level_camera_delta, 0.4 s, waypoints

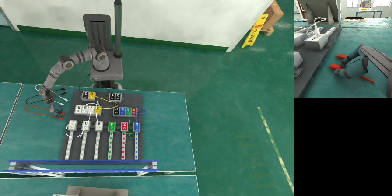R -509 1367 525, 71 69 -14, -19 -1 -98, 3, tips 14 28 105, 13 51 107, 6 37 62. Base. Camera 1366, 13 88 46, 99 -15 0

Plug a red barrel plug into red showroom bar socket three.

R499485501500501500497t501519493i503481492m500500497 B500500500
